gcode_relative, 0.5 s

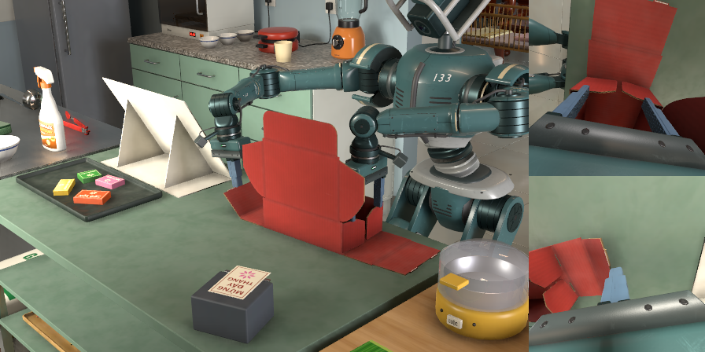R 523 -284 61, -1 18 -98, 8 -98 -18, 0. L 469 111 88, -1 0 -100, 100 7 -1, 93. Base. Camera 1679 1147 777, -62 -70 -36, -74 67 -3

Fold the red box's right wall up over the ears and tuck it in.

T1 G91 G1 X-4.7 Y53.7 Z-13.7 A0.3 B-0.1 C-0.1 S62.0
T2 G91 G1 X0.0 Y0.0 Z0.0 A0.0 B0.0 C0.0 S94.3
